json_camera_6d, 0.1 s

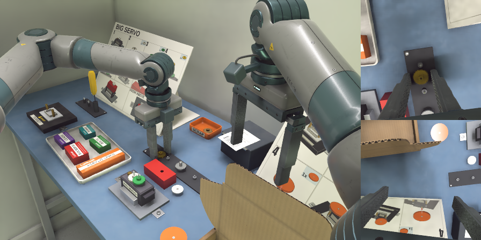R 150 71 621, 0 86 52, -45 -46 77, 128. L -58 94 932, 0 85 52, 74 -35 57, 40. Base. Camera 583, 0 -85 -52
{"right": {"position": [0.150, 0.071, 0.621], "rotation": [-0.895, 0.230, -0.381, -0.445, -0.464, 0.766], "gripper": 0.128}, "left": {"position": [-0.058, 0.094, 0.932], "rotation": [-0.671, -0.387, 0.632, 0.741, -0.351, 0.573], "gripper": 0.040}, "base": [0.000, 0.000, 0.000]}

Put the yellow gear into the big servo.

{"right": {"position": [0.150, 0.071, 0.621], "rotation": [-0.895, 0.230, -0.381, -0.445, -0.464, 0.766], "gripper": 0.128}, "left": {"position": [-0.058, 0.094, 0.932], "rotation": [-0.672, -0.386, 0.632, 0.741, -0.351, 0.573], "gripper": 0.034}, "base": [0.000, 0.000, 0.000]}
